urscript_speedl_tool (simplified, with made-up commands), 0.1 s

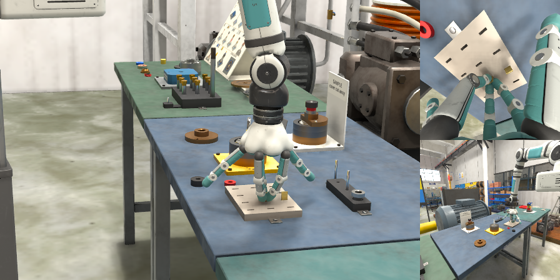R 121 508 1329, 0 100 0, 23 0 -97, 3, tips 0 -9 147, 111 -36 131, 7 8 149, -7 8 149, -113 -36 129. Base. Camera 542, 1 29 96, 100 -2 0

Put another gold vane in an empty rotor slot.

speedl(in_tool([0.000, 0.000, 0.000, 0.00, 0.00, 0.00]), a=5)
rq_move(255)
set_thumb([0.000, 0.025, -0.025])
set_index([-0.017, 0.006, 0.003])
set_middle([-0.001, -0.003, -0.036])
set_ring([-0.019, 0.027, -0.036])
set_little([0.013, 0.011, 0.012])
set_base([0.000, 0.000, 0.00])
